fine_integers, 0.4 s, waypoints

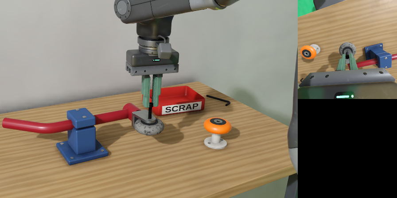R 503 110 144, 0 0 -100, 12 99 0, 11. Base. Camera -215 488 476, 82 -43 -37, -45 -89 4
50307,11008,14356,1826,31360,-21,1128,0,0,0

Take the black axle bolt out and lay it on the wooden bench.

50965,9770,17105,1960,31357,-34,31,-4,10,0
